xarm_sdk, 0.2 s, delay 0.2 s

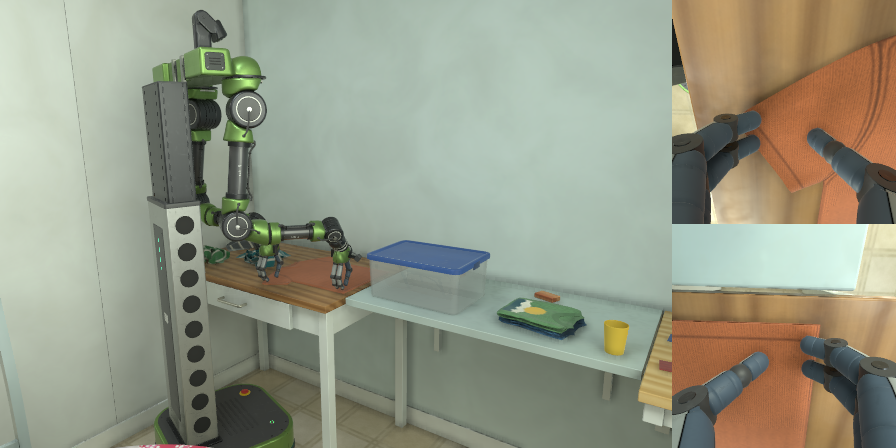R 419 -258 807, 0 0 -100, -90 -43 0, 27, tips 0 -22 144, 12 22 146, -12 22 146. L 246 7 807, 0 0 -100, 97 25 0, 40, tips 0 29 145, 12 -28 147, -12 -28 147. Base. Camera -574 -1734 1400, 54 82 -20, 83 -55 -2
right.set_servo_cartesian([418.7, -258.2, 807.1, -179.9, 0.2, -64.6])
right.set_gripper_position(184)
right.move_thumb(0.0, -22.1, 144.3)
right.move_index(11.5, 22.4, 145.9)
right.move_middle(-11.5, 22.3, 145.9)
left.set_servo_cartesian([245.8, 6.6, 807.3, 180.0, -0.2, 104.2])
left.set_gripper_position(269)
left.move_thumb(0.0, 29.0, 145.5)
left.move_index(11.5, -27.9, 146.8)
left.move_middle(-11.5, -27.9, 146.8)
base.move(0.0, 0.0, 0.0)

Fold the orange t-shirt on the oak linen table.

right.set_servo_cartesian([418.9, -257.9, 794.6, -179.9, 0.2, -64.6])
right.set_gripper_position(242)
right.move_thumb(0.0, -27.3, 145.8)
right.move_index(11.5, 25.8, 146.8)
right.move_middle(-11.5, 25.8, 146.8)
left.set_servo_cartesian([245.9, 6.6, 794.8, 180.0, -0.1, 104.3])
left.set_gripper_position(274)
left.move_thumb(0.0, 29.3, 145.8)
left.move_index(11.5, -28.4, 146.9)
left.move_middle(-11.5, -28.4, 146.9)
base.move(0.2, 0.1, 0.0)
